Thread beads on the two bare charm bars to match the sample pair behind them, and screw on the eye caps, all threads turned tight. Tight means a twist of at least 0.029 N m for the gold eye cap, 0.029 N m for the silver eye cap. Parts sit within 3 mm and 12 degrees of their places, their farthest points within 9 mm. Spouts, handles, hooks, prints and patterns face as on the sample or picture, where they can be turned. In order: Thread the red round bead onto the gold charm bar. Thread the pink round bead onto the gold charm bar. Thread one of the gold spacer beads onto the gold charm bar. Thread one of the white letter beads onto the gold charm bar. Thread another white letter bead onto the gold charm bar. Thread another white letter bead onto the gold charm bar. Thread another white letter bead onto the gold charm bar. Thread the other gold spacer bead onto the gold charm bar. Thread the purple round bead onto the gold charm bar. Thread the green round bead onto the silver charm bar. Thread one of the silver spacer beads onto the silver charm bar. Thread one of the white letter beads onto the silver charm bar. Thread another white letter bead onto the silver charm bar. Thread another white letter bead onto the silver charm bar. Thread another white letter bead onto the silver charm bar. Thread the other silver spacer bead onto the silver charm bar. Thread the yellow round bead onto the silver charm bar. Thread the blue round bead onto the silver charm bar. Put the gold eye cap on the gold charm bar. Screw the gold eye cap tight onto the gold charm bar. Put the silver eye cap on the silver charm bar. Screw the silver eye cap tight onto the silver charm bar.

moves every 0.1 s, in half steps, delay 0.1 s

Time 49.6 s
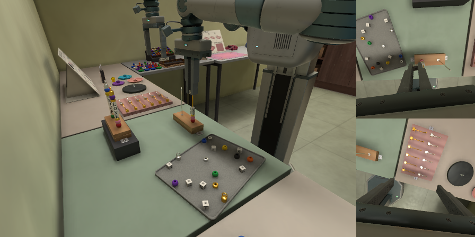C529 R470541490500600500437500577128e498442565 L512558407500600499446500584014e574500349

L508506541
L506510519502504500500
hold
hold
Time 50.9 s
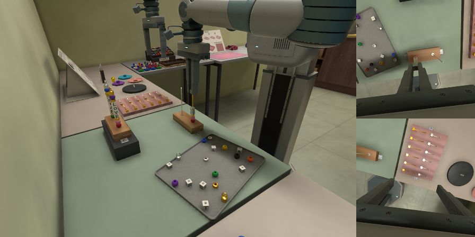C529 R470541490500600500437500577128e498442565 L512563411500600500448500586014e572503351

hold
hold
hold
L504522500
L504548500
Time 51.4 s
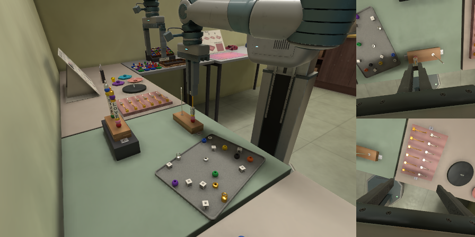C529 R470541490500600500437500577128e498442565 L512564411500600500448500586014e572504351

L504564500
L502562500
L502544500
L504528500500500500512
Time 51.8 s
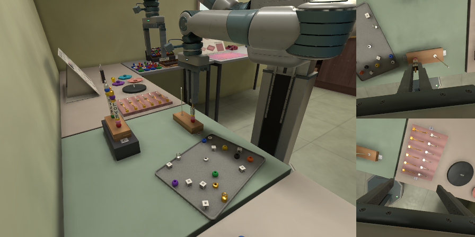C529 R470541490500600500437500577128e498442565 L512574411500600500448500586014e573510351

hold
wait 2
L502498500
hold
hold
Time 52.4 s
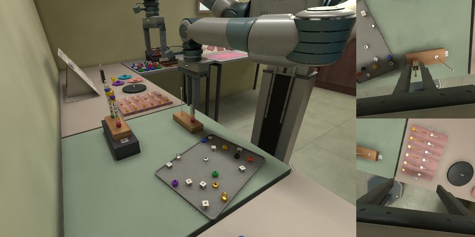C529 R470541490500600500437500577128e498442565 L512576411500600500448500586026e573511351

L502470500
L502440500
L502410500
L506404495
L512426479500506500500
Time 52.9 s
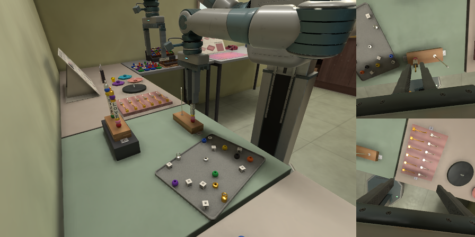C529 R470541490500600500437500577128e498442565 L512566411500600500448500586026e572504351

L521462455500512500500
L533510428500524500500
L541546409500536500500
L545570397500546500500
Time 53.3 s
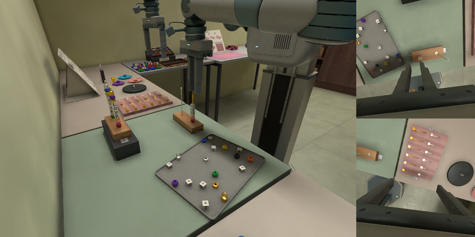C529 R470541490500600500437500577128e498442565 L516562400500600500459500591026e580503343

L547580394500552500500
L546586399500554500500
L542590405500552500500
L537590418498544500500
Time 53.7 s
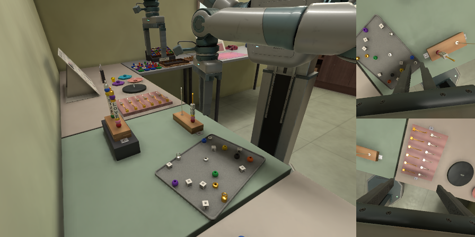C529 R471541490500600500437500577128e498442565 L523575385500600501486499599026e594511334

L531586434498534500500
L520572458498522500500
L512554477
L505528489
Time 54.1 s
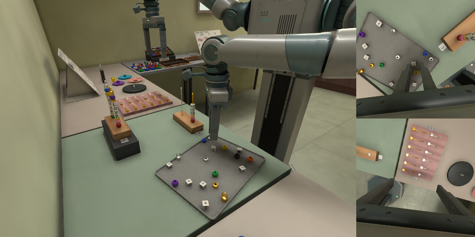C529 R471540490500600500437500577128e498443565 L528590374500600500505500600026e601518331

L504512498
hold
hold
hold
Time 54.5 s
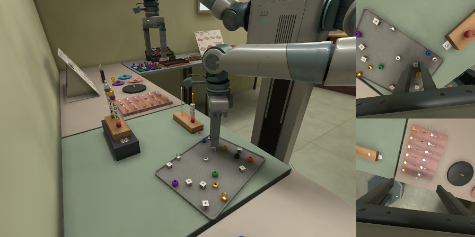C529 R470541490500600500437500577128e498442565 L528592373500600500506500600026e601519331

L502508500
L502520500
L502530500
L502530500
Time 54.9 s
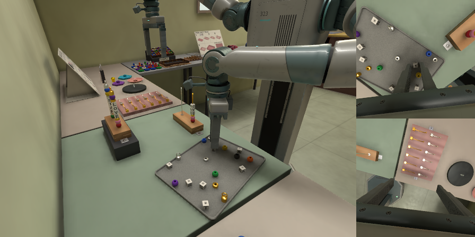C529 R470541490500600500437500577128e498442565 L528596373500600500506500600026e601521331

L504524500
L504518500
L502510500
L502504500500500502484
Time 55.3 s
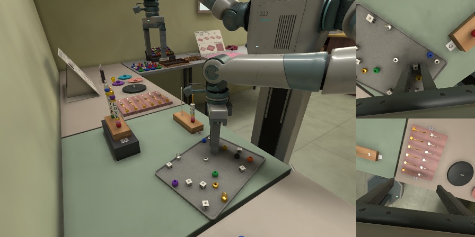C529 R470541490500600500437500577128e498442565 L528599373500600500506500600026e601523331

hold
hold
hold
L502494500
L502474500
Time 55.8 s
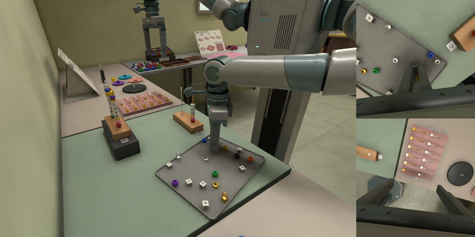C529 R470541490500600500437500577128e498442565 L528599373500600500506500600014e602523331

L500450504500498500500
L494420519500490500500
L488402537502478498500
L478394559500466500500
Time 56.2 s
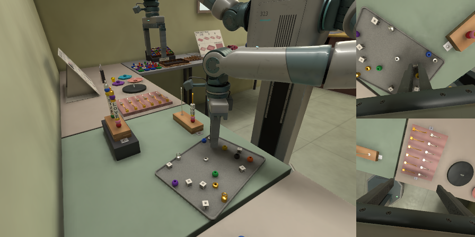C529 R470541490500600500437500577128e498442565 L527590375499600500502500600014e599517331

L472398575500458500500
L467406588500454500500
L466410594502452500500
L464416596502452500500
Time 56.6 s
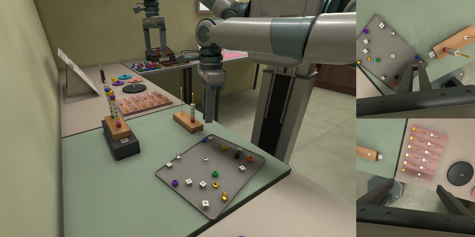C529 R470541490500600500437500577128e498442565 L521571390500600500474500597014e588509337

L464418596500456500500
L465432590500462500500
L468446582500470500500
L478474561502482500500
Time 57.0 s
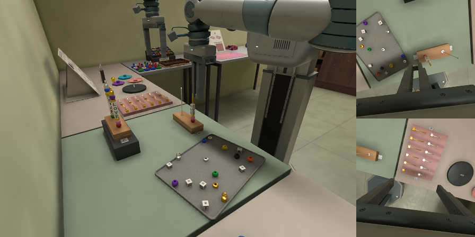C529 R470541490500600500437500577128e498442565 L514559406500600500452500587014e575502348

L488496537
L496508519
L501506506500498502500
hold
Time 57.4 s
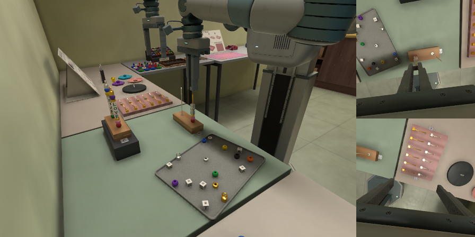C529 R470541490500600500437500577128e498442565 L512559411500600500448500586014e572502351

hold
hold
L502504498
L502508498
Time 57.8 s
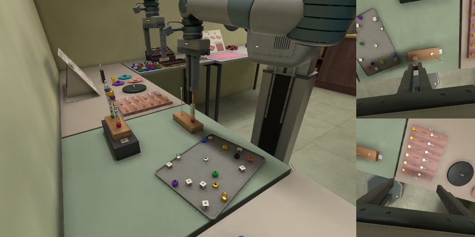C529 R470541490500600500437500577128e498442565 L512559411500600500448500585014e572502351

L502512498
L502512500
L502514500
L504512500
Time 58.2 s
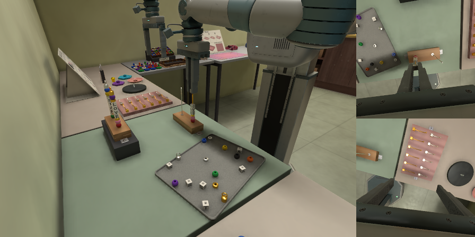C529 R470541490500600500437500577128e498442565 L512562411500600500448500585014e572503351

L504508500
hold
hold
hold
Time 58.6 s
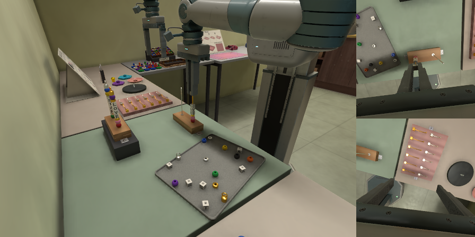C529 R470541490500600500437500577128e498442565 L512563411500600500448500585014e572504351

L502518500
L502536500
L502546500
L504542500
L504530500
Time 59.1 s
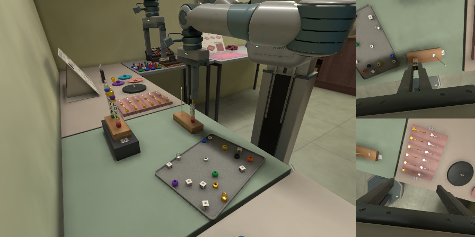C529 R470541490500600500437500577128e498442565 L512569411500600500448500585014e572508351

L504518500500500500512
L502508500
hold
hold
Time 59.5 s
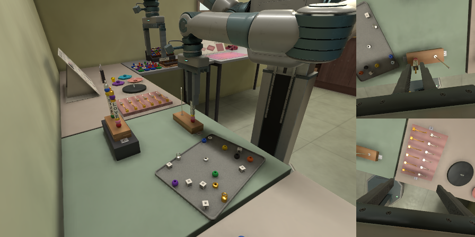C529 R470541490500600500437500577128e498442565 L512572411500600500448500585026e573510351

hold
hold
L504472500
L504446500
L502422498
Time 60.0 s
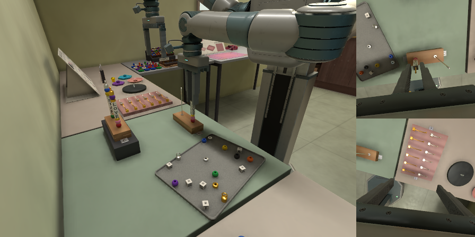C529 R470541490500600500437500577128e498442565 L512567411500600500448500585026e572508351

L503418492
L509438467
L512466438
L516500408
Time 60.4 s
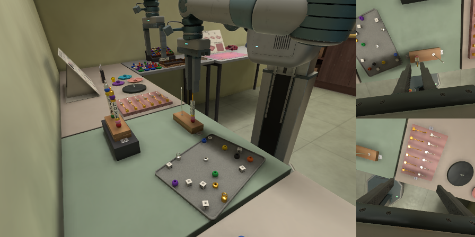C529 R470541490500600500437500577128e498442565 L513558406500600500448500585026e575501348

L518522389
L522536381
L521542379
L519544379
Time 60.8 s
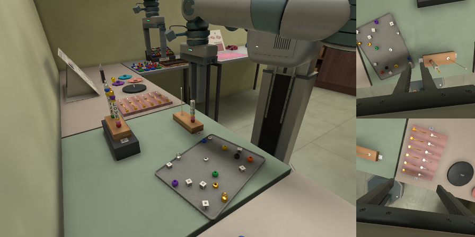C529 R470541490500600500437500577128e498442565 L516564384500600501448499585026e586504339

L519544379
L521544379
L521542379
L519544379
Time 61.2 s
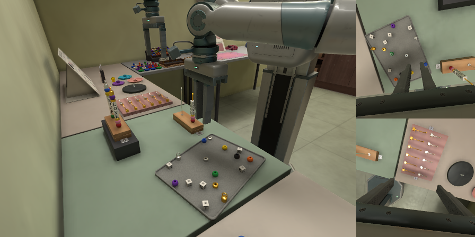C529 R470541490500600500437500577128e498442565 L519571365500600501448499585026e597508331

L520548381
L520554383
L519560391
L516566406
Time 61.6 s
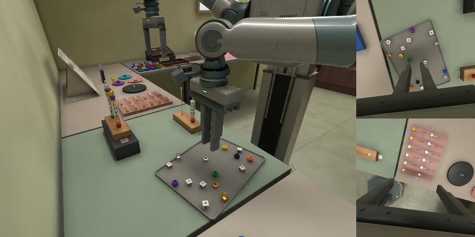C529 R470541490500600500437500577128e498443565 L522580345500600501448499585026e605513328

L512566426
L509556453
L505542475
L503524492
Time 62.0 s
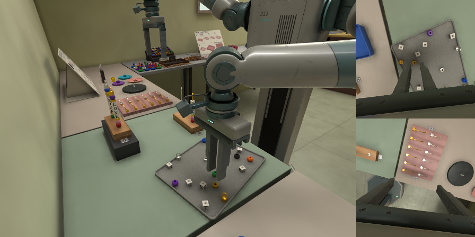C529 R470541490500600500437500577128e498443565 L523592335500600501448500585026e608517327

hold
hold
hold
L504508500
L504520502
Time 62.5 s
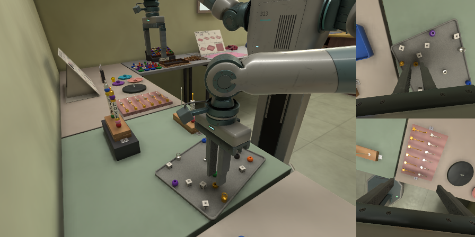C529 R470541490500600500437500577128e498442565 L523593335500600500448500585026e608518327

L504530502
L502530502
L502526500
L502518500
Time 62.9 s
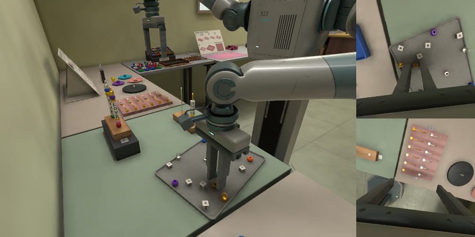C529 R470541490500600500437500577128e498442565 L523598335500600500448500585026e608521328

L502510500
hold
hold
L502498500500500500485
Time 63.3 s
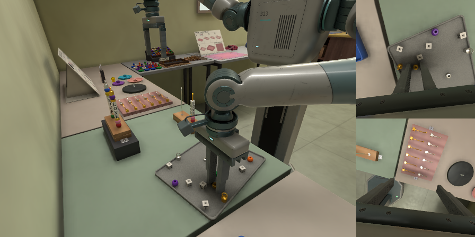C529 R470541490500600500437500577128e498442565 L523600335500600500448500585026e608522328

hold
hold
hold
L502494502
L502476502
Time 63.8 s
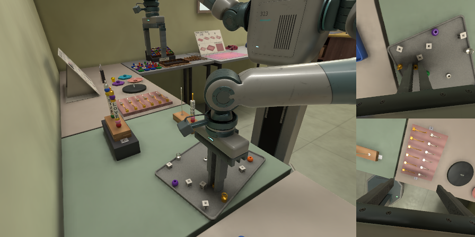C529 R470541490500600500437500577128e498442565 L523600335500600500448500585015e608522328

L502454504
L500428520
L497414545
L492412573
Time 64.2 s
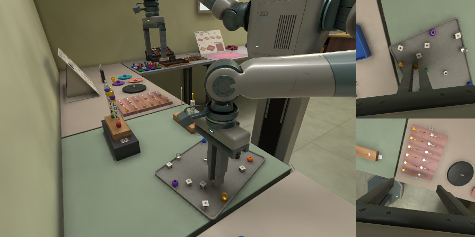C529 R470541490500600500437500577128e498442565 L523591336500600500448500585015e608517327

L488420594
L487430608
L488440614
L486446618
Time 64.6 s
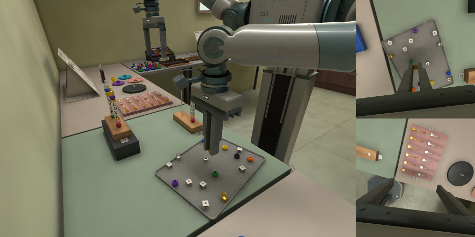C529 R470541490500600500437500577128e498442565 L520578353500600500448500585015e601511329

L486450618
L486450618
L487450620
L487450620
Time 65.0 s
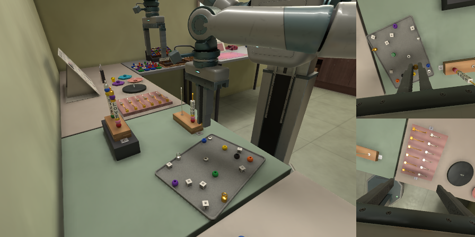C529 R470541490500600500437500577128e498442565 L517568376500600500448500585015e591507335

L487450620
L486450618
L486454616
L487464608
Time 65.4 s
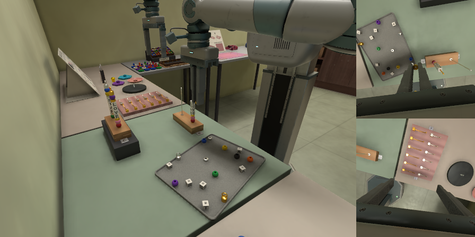C529 R470541490500600500437500577128e498442565 L514560397500600500448500585015e580503344

L490476596
L493496569
L498510542
L500512518
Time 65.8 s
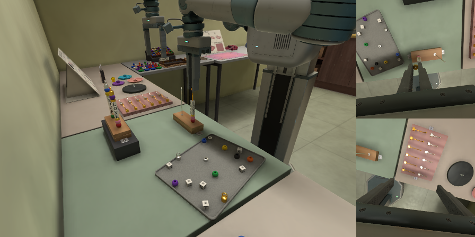C529 R470541490500600500437500577128e498442565 L512557410500600500448500585015e572501351

hold
hold
hold
hold
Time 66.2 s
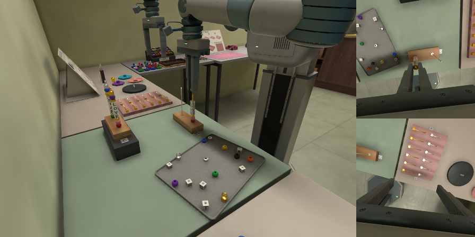C529 R470541490500600500437500577128e498442565 L512559411500600500448500585015e572502351

L504504500
L504512500
L504518500
L504520500
L504530500
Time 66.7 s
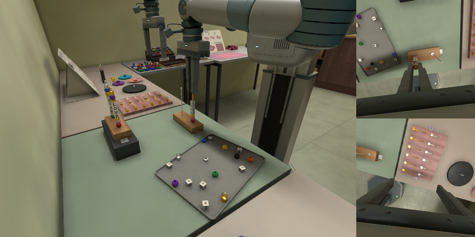C529 R470541490500600500437500577128e498442565 L512562411500600500448500585015e572504351

L504540500
L502538500
L502528500500500502511
hold
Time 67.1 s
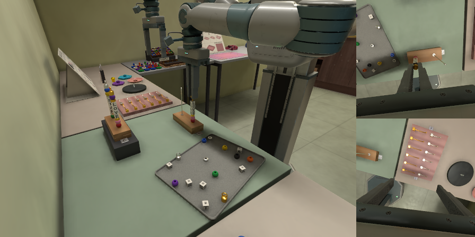C529 R470541490500600500437500577128e498442565 L512568411500600500448500585026e572508351

hold
hold
hold
hold
L502472500
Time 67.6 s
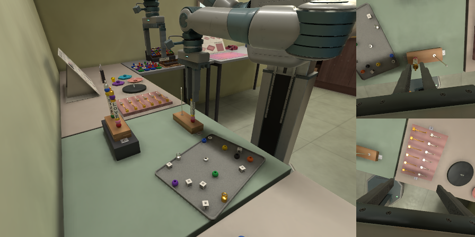C529 R470541490500600500437500577128e498442565 L512569411500600500448500585026e573508351

L502446498
L501430488
L497438472500498500500
L491468439500496500500
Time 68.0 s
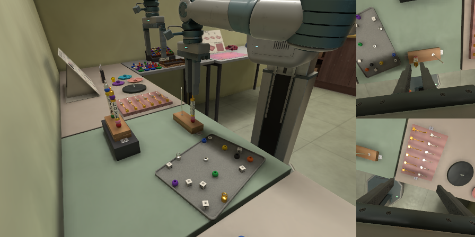C529 R470541490500600500437500577128e498442565 L512559409499600500448500585026e573502350

L484498407500492500500
L480524385500490500500
L477538378500488500500
L477544376500488500500
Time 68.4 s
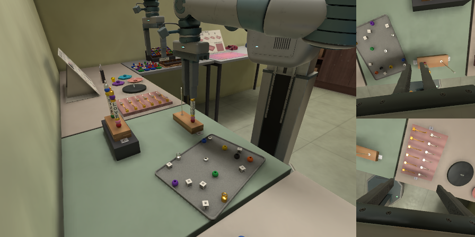C529 R470541490500600500437500577128e498442565 L508563389500600501442499582026e579503344

L477546376500486500500
L477546374498486500500
L477548376498486500500
L477548376498486502500
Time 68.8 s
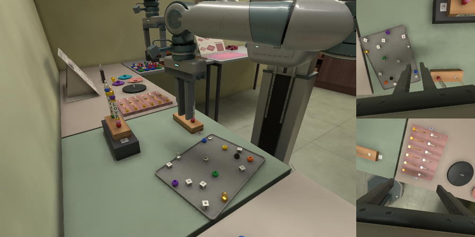C529 R470541490500600500437500577128e498442565 L503571367501600501436500577026e583507341

L477550376498486502500
L477556380498486502500
L478562386498488502500
L481568401498490502500
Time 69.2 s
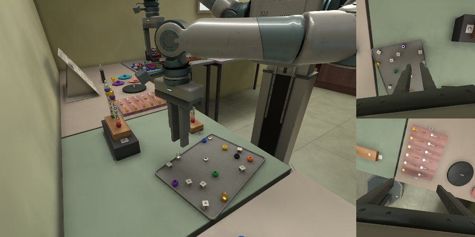C529 R470541490500600500437500577128e498442565 L499581346500600501430499571026e584511340

L486568421498492502500
L493560449
L497544472
L499526490
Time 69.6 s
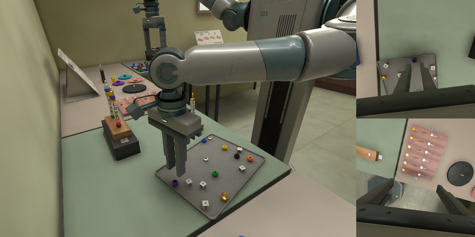C529 R470541490500600500437500577128e498442565 L497592337500600501428499569026e582516343

hold
hold
hold
hold
hold
